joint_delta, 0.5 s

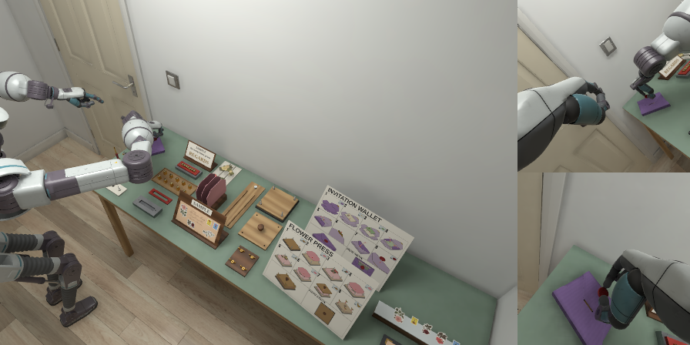R joints 114 25 -98 92 48 -66 75, 839 32 54, 0 0 -100, 100 7 0, 10, tips 24 35 133, 26 76 135, 8 55 83. L joints 109 75 -68 144 48 -74 62, 601 235 294, 33 1 -94, -93 15 -32, 0, tips 45 -96 117, 40 -136 150, 8 -50 80. Torso joints 406. Base. Camera 95 -1451 1466, 51 45 -73, 69 -72 4

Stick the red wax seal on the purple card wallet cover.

R490493490487492512505496t500502499i501496498m500500500 L499501499500499502500500t500500500i500501500m500501501 B500500500
